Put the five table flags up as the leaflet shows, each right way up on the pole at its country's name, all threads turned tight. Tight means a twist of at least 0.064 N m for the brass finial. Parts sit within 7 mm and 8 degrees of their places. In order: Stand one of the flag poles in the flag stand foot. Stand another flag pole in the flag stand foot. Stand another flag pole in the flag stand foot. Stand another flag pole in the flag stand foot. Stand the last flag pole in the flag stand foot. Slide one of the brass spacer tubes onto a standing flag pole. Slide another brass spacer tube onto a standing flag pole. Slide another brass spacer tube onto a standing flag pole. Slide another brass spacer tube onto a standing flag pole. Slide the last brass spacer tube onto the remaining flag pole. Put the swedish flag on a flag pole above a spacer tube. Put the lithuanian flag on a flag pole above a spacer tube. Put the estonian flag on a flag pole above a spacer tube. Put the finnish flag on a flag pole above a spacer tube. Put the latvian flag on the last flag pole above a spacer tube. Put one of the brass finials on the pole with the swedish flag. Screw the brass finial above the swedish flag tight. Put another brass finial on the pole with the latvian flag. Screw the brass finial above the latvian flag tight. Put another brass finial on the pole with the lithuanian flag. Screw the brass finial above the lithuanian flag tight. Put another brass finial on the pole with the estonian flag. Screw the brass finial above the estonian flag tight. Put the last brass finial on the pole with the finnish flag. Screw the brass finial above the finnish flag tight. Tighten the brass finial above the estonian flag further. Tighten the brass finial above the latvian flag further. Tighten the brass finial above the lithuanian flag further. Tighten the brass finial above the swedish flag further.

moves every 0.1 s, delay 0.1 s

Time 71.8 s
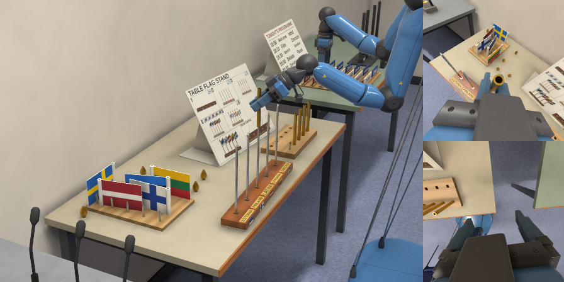C524 R631711941500600500539500592094e686678889 L538692754422562492490500600017e658686762

L501544500
L500546500
L501547500
L501547500
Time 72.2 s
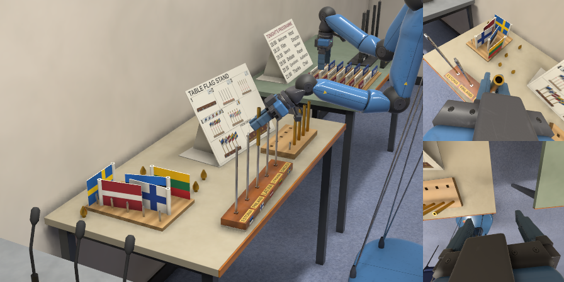C524 R631711941500600500539500592094e686678889 L538711754422562492490500600017e663687762

L501547500
L501546500
L501545500
L500540500
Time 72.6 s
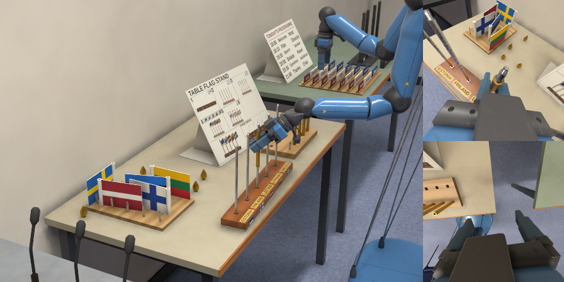C524 R631711941500600500539500592094e686678889 L538732754422562492490500600017e663687762

L500534500
L500524500
L501516500
L501508500
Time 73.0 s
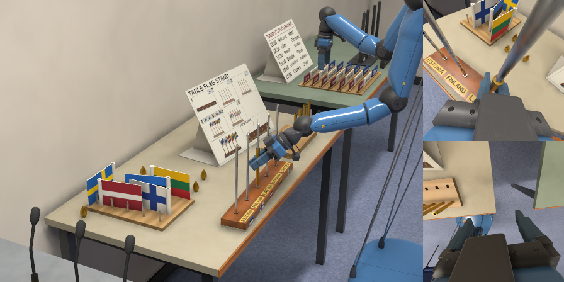C524 R631711941500600500539500592094e687678889 L538747754422562492490500600017e660686762

hold
hold
hold
L500500500500500499523
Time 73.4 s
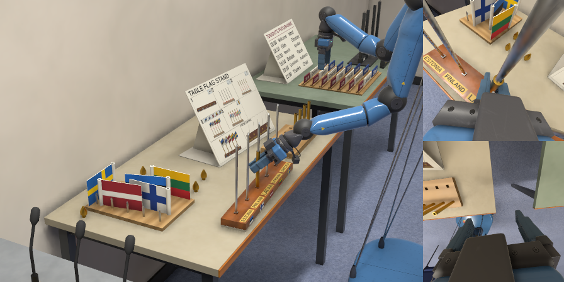C524 R631711941500600500539500592094e687678889 L538749754422562492490500600017e659686762

hold
hold
hold
hold
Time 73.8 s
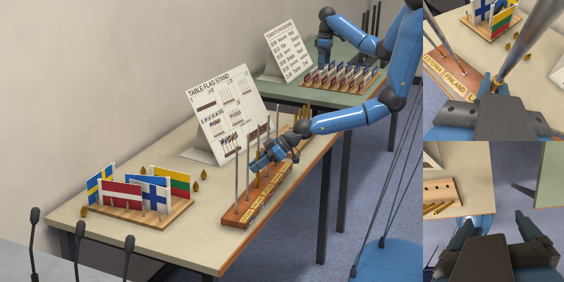C524 R631711941500600500539500592094e687678889 L538749754422562492490500600017e659686762

hold
L502499500
L511495501
L521491502
